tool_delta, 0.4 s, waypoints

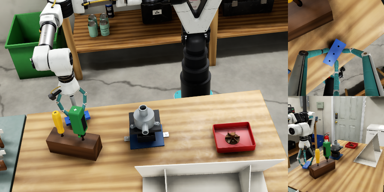R -372 1171 1150, -1 100 0, -34 0 94, 48, tips 0 -33 200, 24 16 199, -24 16 199. Camera 1198, -6 68 73, 100 8 0

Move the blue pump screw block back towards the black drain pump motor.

R438463500500500527499t500504499i503499500m498499500
